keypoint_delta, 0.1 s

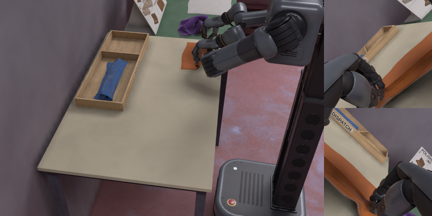R 224 1068 1815, -26 96 10, -95 -27 12, 0, tips 16 32 123, 23 46 123, 6 47 124, -13 48 121. L 181 1068 1625, -28 96 0, 92 27 -30, 0, tips 17 -43 121, 24 -57 124, 6 -56 123, -13 -53 121. Base. Camera 1120, 0 65 76, 100 0 0

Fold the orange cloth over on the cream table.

R511520497493497503494496503t502516495i499492496m500496498r499501500 L511520497497499500489495502t501492497i499507498m500501500r500500500 B500500500
